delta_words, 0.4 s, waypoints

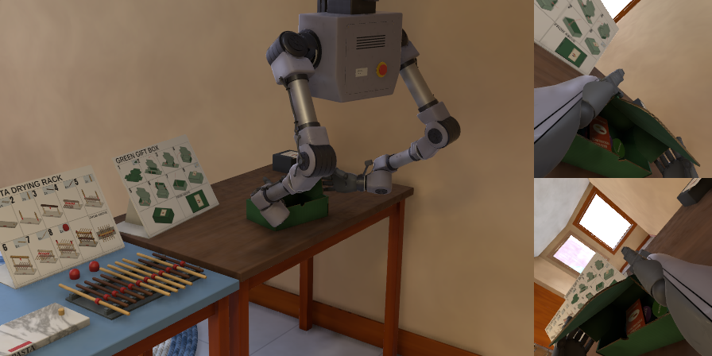R 190 760 2549, -90 2 -44, -44 4 90, 29, tips 56 104 75, 30 143 97, 5 153 102, -20 140 102, -45 124 81. L 63 764 2447, 61 3 79, 79 -2 -61, 13, tips 56 -104 74, 27 -111 122, 5 -153 103, -20 -143 99, -44 -122 85. Base. Camera 1707, 0 28 96, 100 0 0

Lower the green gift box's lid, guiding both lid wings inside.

R right 37 up 19 away 31 ccw 1 close 1t500500500i500500501m500499500r499501500l500498505 L down 1 cw 1 tipright 1 close 2t500500500i496504502m500500500r506504506l500500499 B500500500
